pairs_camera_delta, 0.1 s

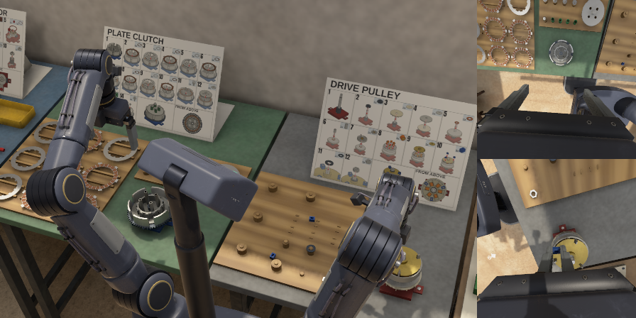R 351 227 1593, 6 71 70, 52 -62 59, 14. L -307 -48 1623, 6 72 69, 93 22 -30, 110. Base. Camera 1432, -6 -72 -70

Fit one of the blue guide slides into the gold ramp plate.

R: position x=+25 y=+10 z=-21 rotation rx=-0.8 ry=-5.1 rz=-5.5 grip=-14 | L: position x=+0 y=+0 z=+0 rotation rx=+0.1 ry=-0.1 rz=+0.0 | base forward=+0 left=+0 turn_left=+0.0
